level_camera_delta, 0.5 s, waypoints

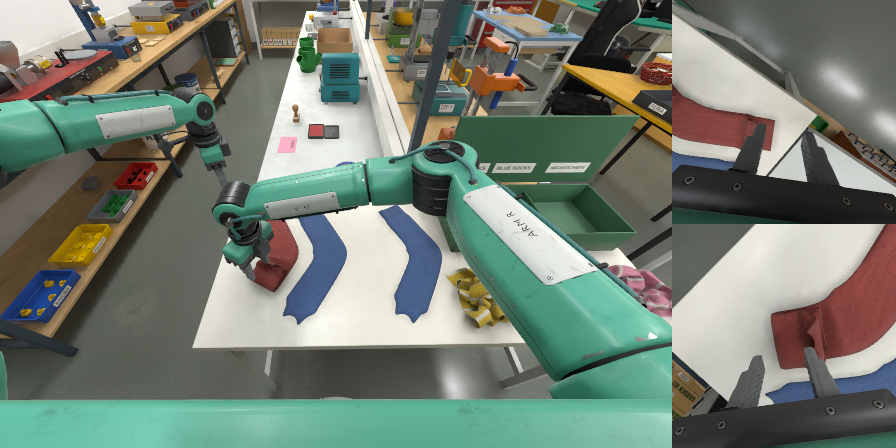R -194 555 341, -2 100 -4, 45 5 89, 45. L -323 472 582, 0 100 0, -44 0 90, 40. Base. Head 0 49. Camera 631, 0 75 66, 100 0 0

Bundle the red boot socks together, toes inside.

R496501493508500496505 L500500500500500500500 B500500500
